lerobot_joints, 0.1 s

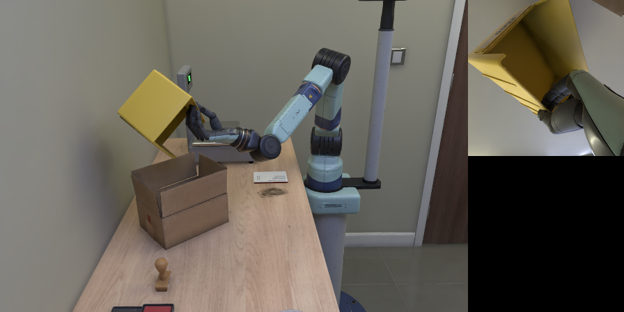R joints -79 29 -28 93 -133 66 -20, 472 451 385, 44 -2 90, 83 38 -40, 0, tips 15 42 122, 19 54 124, 5 55 124, -14 55 123, -28 53 109. Camera 320 1493 682, 4 -92 -39, -100 -3 -4
{"j1.pos": -79.2, "j2.pos": 29.2, "j3.pos": -27.6, "j4.pos": 93.5, "j5.pos": -133.0, "j6.pos": 65.5, "j7.pos": -19.7, "grip.pos": 0, "thumb_x.pos": 15.4, "thumb_y.pos": 41.7, "thumb_z.pos": 122.4, "index_x.pos": 19.0, "index_y.pos": 54.3, "index_z.pos": 123.6, "middle_x.pos": 4.7, "middle_y.pos": 55.2, "middle_z.pos": 123.8, "ring_x.pos": -13.6, "ring_y.pos": 55.1, "ring_z.pos": 123.1, "little_x.pos": -27.6, "little_y.pos": 53.2, "little_z.pos": 108.8}

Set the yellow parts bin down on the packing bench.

{"j1.pos": -78.8, "j2.pos": 24.7, "j3.pos": -25.5, "j4.pos": 91.9, "j5.pos": -127.2, "j6.pos": 57.2, "j7.pos": -22.8, "grip.pos": 0, "thumb_x.pos": 19.3, "thumb_y.pos": 75.6, "thumb_z.pos": 102.4, "index_x.pos": 20.0, "index_y.pos": 33.5, "index_z.pos": 112.9, "middle_x.pos": 4.9, "middle_y.pos": 45.0, "middle_z.pos": 118.2, "ring_x.pos": -13.6, "ring_y.pos": 54.8, "ring_z.pos": 123.0, "little_x.pos": -27.6, "little_y.pos": 53.3, "little_z.pos": 108.7}
